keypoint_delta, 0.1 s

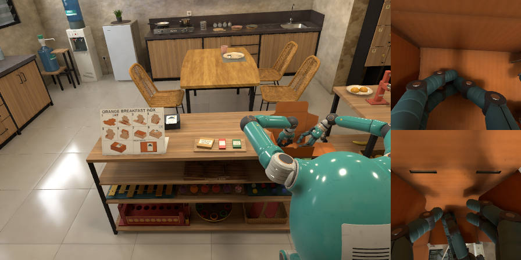R 606 975 1292, -68 73 -2, 3 0 -100, 36, tips 0 -29 145, 12 24 146, -12 23 146. L 505 992 1312, 2 94 34, 100 0 -6, 0, tips 0 5 145, 12 -5 146, -12 -3 144. Base. Camera 1813, -3 54 84, 100 6 0

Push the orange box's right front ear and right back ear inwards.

R500501501499500504500499495t500498500i500501500m500502501 L500506499501500500501500500t500498499i500500500m500500502 B500500500
